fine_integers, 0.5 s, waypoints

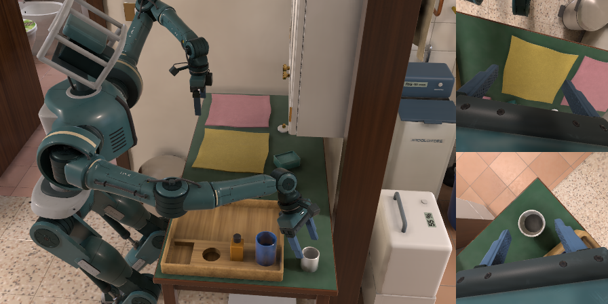R 698 -251 80, 36 -22 -91, -50 -87 1, 76. L 331 253 229, 0 0 -100, 0 100 0, 110. Base. Camera 595 -1245 1116, -9 80 -59, 99 10 -2
69773,-25104,8031,28530,-7638,6304,7557,33056,25330,22886,0,31413,-1,11000,0,0,0

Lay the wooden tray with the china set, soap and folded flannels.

71060,-25793,4701,28527,-7630,6314,7556,33062,25333,22881,0,31415,-1,11000,5,17,4
